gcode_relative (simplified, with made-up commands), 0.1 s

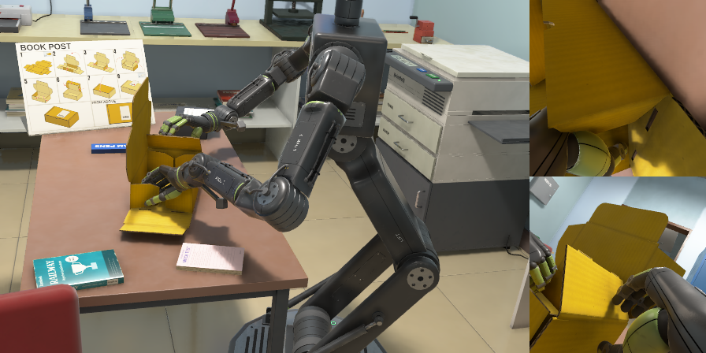R 457 -113 83, 45 64 -62, 45 44 78, 47, tips 15 16 124, 21 79 125, 4 77 125, -13 78 121, -28 80 109. L 474 130 17, 76 14 -63, -13 99 6, 0, tips 14 -45 122, 16 -57 125, 5 -55 124, -13 -50 121, -28 -54 109. Base. Camera 138 1577 762, 3 -91 -40, -100 -6 8

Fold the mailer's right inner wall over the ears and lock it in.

T1 G91 G1 X0.7 Y3.5 Z0.7 A-1.3 B-2.0 C2.9 S46.6
